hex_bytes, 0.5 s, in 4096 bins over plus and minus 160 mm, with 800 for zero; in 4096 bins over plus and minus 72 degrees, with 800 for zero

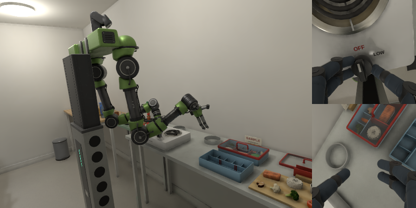R 291 366 1113, 45 88 15, -17 25 -95, 46, tips 0 -32 145, 12 31 147, -12 30 146. L -15 467 1269, 0 100 0, 32 0 -95, 25, tips 0 19 144, 12 -23 146, -12 -23 146. Base. Camera 1429, -2 18 98, 100 9 0

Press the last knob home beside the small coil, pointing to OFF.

800800800800800800A31800800800800800800800800800805804909800800800EA5800800800800800800800800800800800800
